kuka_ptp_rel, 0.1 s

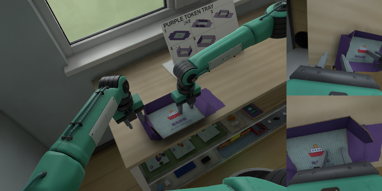R joints 87 -5 -101 82 -92 79 -92, 510 165 14, 0 0 -100, -1 -100 0, 44. L joints 109 72 -117 111 98 -75 35, 512 391 87, 0 -13 -99, -2 -99 13, 43. Torso joints 502. Base. Camera 110 440 633, 67 -17 -72, -42 -89 -18

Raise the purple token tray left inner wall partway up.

R: PTP_REL {A1 -0.18, A2 -0.07, A3 -0.15, A4 -0.10, A5 -0.15, A6 -0.14, A7 0.01}
L: PTP_REL {A1 -0.55, A2 -1.78, A3 0.48, A4 1.06, A5 -1.34, A6 -0.65, A7 3.09}
L: GRIP(43.7)
SET_torso({t1 2.4})
